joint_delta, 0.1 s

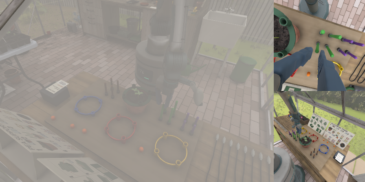R joints -43 32 119 0 29 31, 371 318 966, 0 0 -100, -22 98 0, 22. Torso joints 276. Base. Camera 885 570 1533, -57 -49 -66, -68 73 4

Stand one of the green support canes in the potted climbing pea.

R500528502500469500499 B500500500
